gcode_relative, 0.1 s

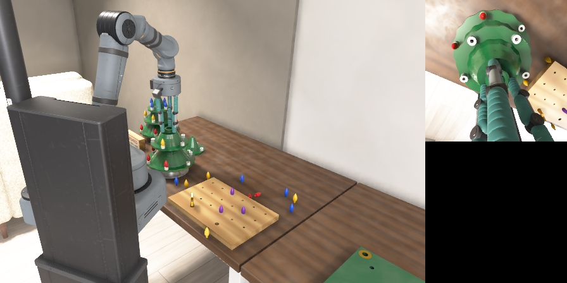R 467 74 183, 0 0 -100, 73 -68 0, 36. Base. Camera -592 -503 664, 85 32 -41, 36 -93 1

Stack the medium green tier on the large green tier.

G91 G1 X-0.2 Y-0.3 Z-2.1 A0.0 B0.0 C0.0 S26.6
